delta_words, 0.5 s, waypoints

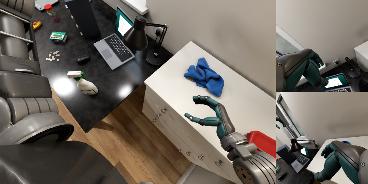R 204 423 103, -69 56 45, 56 1 83, 60, tips 15 10 124, 21 84 125, 4 84 125, -12 85 122. L -58 205 618, -1 100 -1, -64 -1 -77, 45, tips 15 -17 124, 21 -77 125, 4 -77 125, -12 -77 122. Base. Head 47 69. Camera 806, 0 93 36, 100 0 0

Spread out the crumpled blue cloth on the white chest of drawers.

R right 0 open 1t500500500i500500500m500500500r500500500 L right 1 close 1t500500500i500500500m500501499r500500500 B500500431 E500500
